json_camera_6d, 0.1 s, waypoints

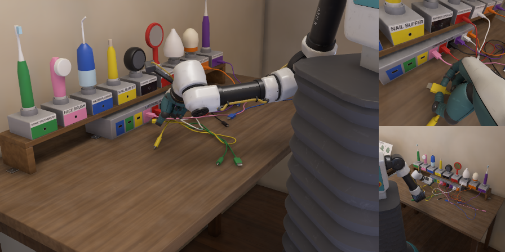R -85 -8 1306, -43 81 39, 10 -39 92, 5, tips 20 32 107, 18 59 109, 7 45 63, -10 42 56, -22 42 51. Base. Camera 533, -1 -93 -38
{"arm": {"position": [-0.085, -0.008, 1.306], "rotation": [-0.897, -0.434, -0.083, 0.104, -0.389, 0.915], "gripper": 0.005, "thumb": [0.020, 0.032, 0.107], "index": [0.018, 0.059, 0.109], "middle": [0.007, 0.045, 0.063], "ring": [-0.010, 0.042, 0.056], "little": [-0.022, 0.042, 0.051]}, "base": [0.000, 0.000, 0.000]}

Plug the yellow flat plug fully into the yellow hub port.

{"arm": {"position": [-0.085, -0.009, 1.322], "rotation": [-0.863, -0.499, 0.081, 0.303, -0.383, 0.873], "gripper": 0.000, "thumb": [0.021, 0.054, 0.094], "index": [0.023, 0.037, 0.094], "middle": [0.007, 0.045, 0.064], "ring": [-0.010, 0.042, 0.056], "little": [-0.022, 0.042, 0.051]}, "base": [0.000, 0.000, 0.000]}
